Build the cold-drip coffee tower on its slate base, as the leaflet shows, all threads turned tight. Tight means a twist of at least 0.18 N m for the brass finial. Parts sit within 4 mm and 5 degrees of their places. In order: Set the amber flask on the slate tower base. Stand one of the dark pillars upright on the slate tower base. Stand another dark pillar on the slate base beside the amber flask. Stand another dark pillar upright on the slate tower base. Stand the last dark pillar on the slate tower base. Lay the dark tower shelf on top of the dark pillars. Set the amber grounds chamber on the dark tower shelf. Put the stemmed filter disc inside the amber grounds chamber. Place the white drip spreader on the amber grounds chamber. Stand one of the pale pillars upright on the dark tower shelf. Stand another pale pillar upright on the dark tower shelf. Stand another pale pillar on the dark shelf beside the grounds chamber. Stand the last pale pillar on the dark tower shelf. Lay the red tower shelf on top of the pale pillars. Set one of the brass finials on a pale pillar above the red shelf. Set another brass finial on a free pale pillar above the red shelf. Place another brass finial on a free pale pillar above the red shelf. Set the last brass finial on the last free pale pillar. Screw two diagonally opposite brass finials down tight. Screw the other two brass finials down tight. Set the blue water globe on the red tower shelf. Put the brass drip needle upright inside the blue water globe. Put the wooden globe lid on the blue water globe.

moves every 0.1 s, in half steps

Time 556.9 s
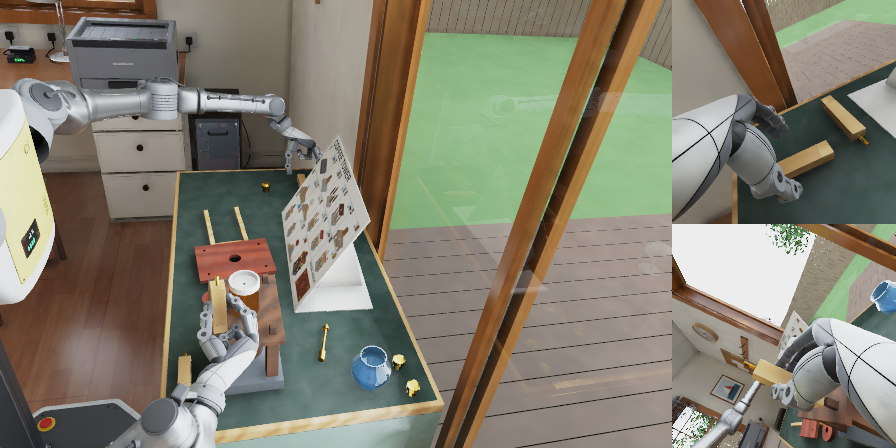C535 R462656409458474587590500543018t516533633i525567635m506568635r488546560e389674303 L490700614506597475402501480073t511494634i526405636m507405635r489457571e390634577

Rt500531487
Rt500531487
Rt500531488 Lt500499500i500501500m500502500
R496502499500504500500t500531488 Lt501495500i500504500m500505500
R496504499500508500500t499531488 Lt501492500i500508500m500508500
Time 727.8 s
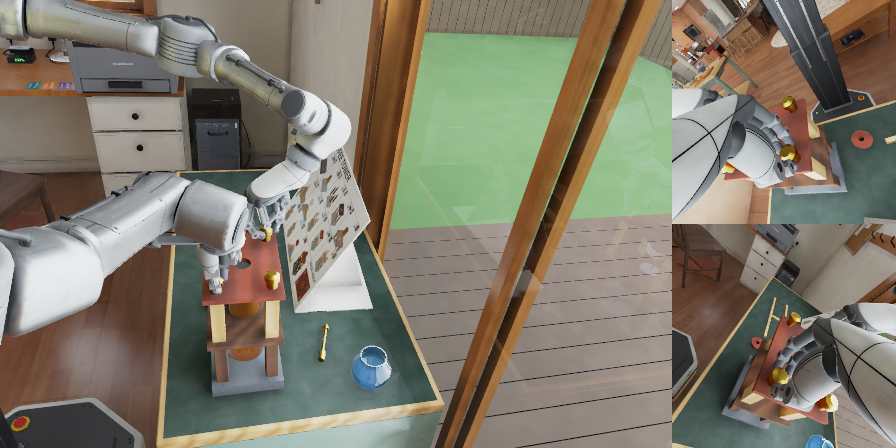C535 R461644412500600500493500600017t516533634i528567635m507566635r489547560e432565311 L477644452500600500585500552017t516467634i526432635m507435635r489454560e430576508

R498498502500498500500t504533486i494480492 L498498502500498500500t500467486
Rt504533486 Lt500467486
Rt504533486 Lt500467486
Rt505533486 Lt500467486
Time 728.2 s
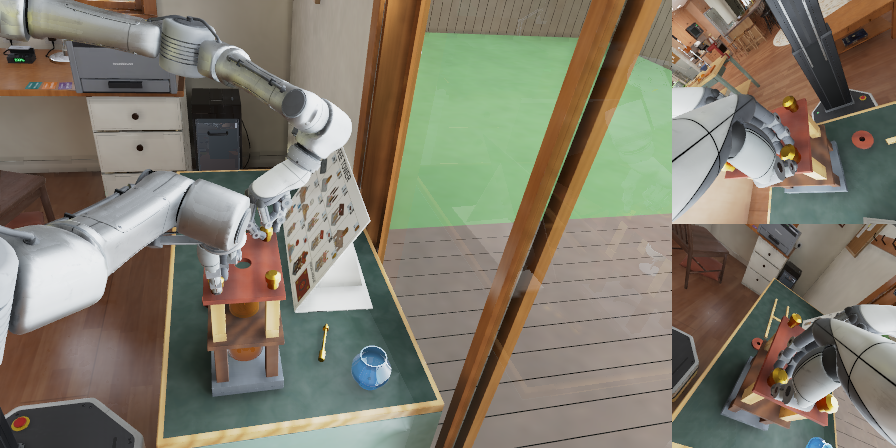C535 R461644412500600500489500599017t516533634i526568635m507566635r489547560e432564312 L478644452500600500584500555018t516467634i526432635m507434635r489454560e430576508

Rt505533486 Lt500467486
Rt504527490i497483494m499489495 Lt500473490i498515495m499511495
Rt501511497i499493498m500496498 Lt500489497i499506498m500504498
Rt500499500i499500500m501500500 Lt500501500i499500500m501500500
